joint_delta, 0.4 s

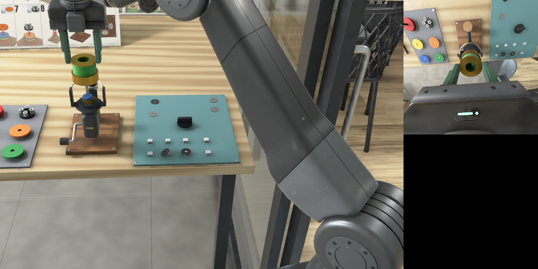R joints -35 55 35 0 90 46, 661 337 234, -1 0 -100, -20 -98 0, 54. Torso joints 502. Base. Camera -300 379 734, 76 -25 -60, -29 -96 4

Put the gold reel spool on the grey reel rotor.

R500509530500460500494 B500500500
